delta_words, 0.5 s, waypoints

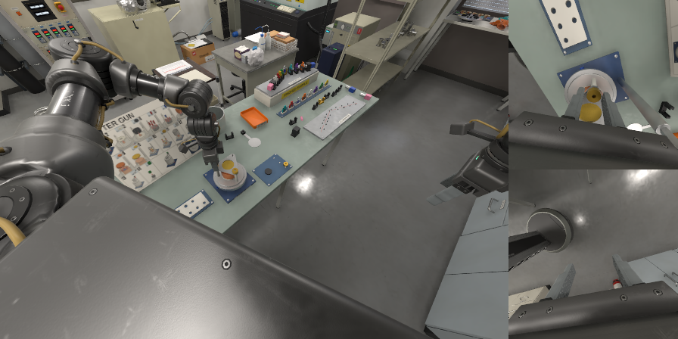R 459 372 191, 0 100 0, 80 0 60, 69. L -157 555 405, 0 100 0, -17 0 99, 32. Base. Camera 1553, 0 82 57, 100 0 0

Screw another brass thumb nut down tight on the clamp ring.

R right 0 tipaway 0 L right 0 ccw 46 close 20 B500500500
